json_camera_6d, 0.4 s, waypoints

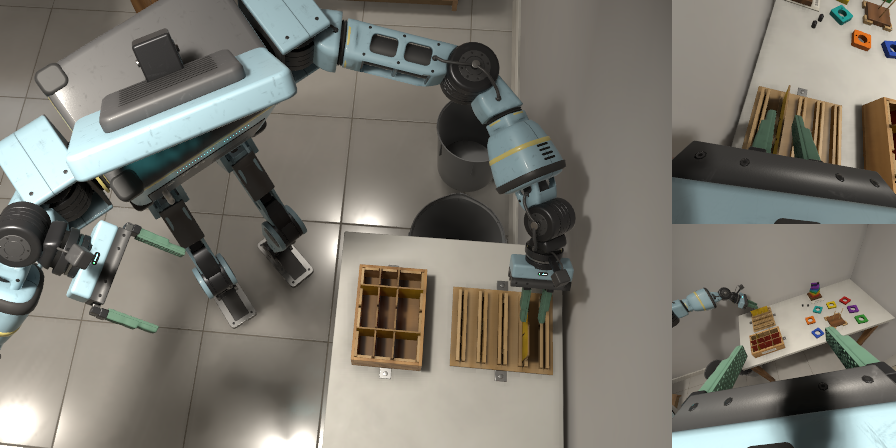R -254 94 1086, 85 39 36, -25 90 -36, 110. L 385 178 1448, -3 90 44, -99 -7 8, 24. Base. Camera 1533, -5 -37 -93
{"right": {"position": [-0.254, 0.094, 1.086], "rotation": [0.465, -0.217, -0.858, -0.253, 0.897, -0.363], "gripper": 0.110}, "left": {"position": [0.385, 0.178, 1.448], "rotation": [-0.102, 0.435, -0.895, -0.994, -0.073, 0.077], "gripper": 0.024}, "base": [0.000, 0.000, 0.000]}

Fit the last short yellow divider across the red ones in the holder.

{"right": {"position": [-0.254, 0.094, 1.086], "rotation": [0.465, -0.217, -0.858, -0.253, 0.897, -0.363], "gripper": 0.110}, "left": {"position": [0.384, 0.191, 1.476], "rotation": [-0.107, 0.435, -0.894, -0.994, -0.070, 0.085], "gripper": 0.024}, "base": [0.000, 0.000, 0.000]}
